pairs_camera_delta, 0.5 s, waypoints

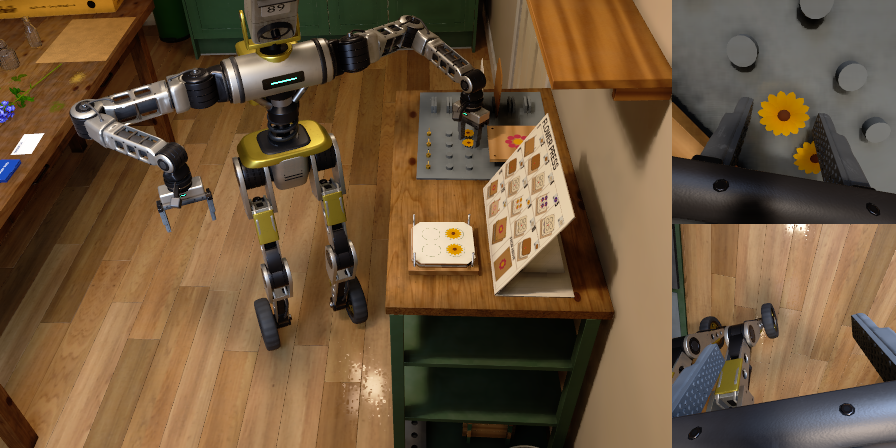R -388 -8 1750, 8 74 67, -95 26 -18, 110. L 423 -269 2085, 8 74 67, -62 -49 62, 52. Base. Camera 1253, -8 -74 -67

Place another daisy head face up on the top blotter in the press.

L: position x=-1 y=-6 z=-6 grip=-14 | base forward=+0 left=+0 turn_left=+0.0
